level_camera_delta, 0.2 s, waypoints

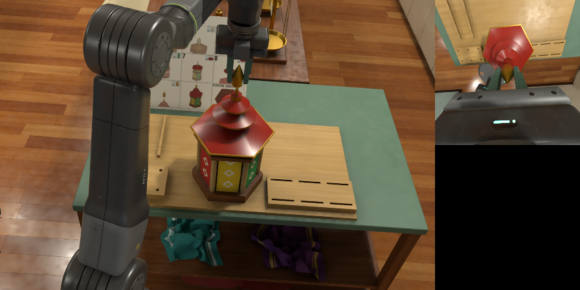R 86 672 892, 0 100 -1, 100 0 -4, 26. Base. Camera 1039, 4 71 71, 100 -6 0

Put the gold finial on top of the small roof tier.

R500501500500500500474 B500500500
